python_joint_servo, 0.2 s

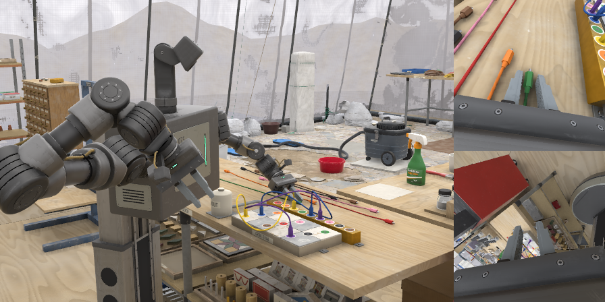R joints 146 85 -96 138 -79 36 34, 358 -362 323, 37 47 -80, -70 -42 -57, 24. L joints 102 128 -127 98 -28 35 -137, 248 623 16, 77 -36 -53, -43 -90 0, 24. Torso joints 732. Base. Camera 882 -1325 659, -42 88 -21, 90 43 -2
right.servo_j([2.548, 1.487, -1.680, 2.403, -1.384, 0.623, 0.585])
right.gripper.move(0.024)
left.servo_j([1.789, 2.232, -2.216, 1.716, -0.485, 0.613, -2.383])
left.gripper.move(0.024)
torso.move(0.732)
base.move(0.000, 0.000, 0.000)

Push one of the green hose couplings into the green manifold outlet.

left.gripper.move(0.000)
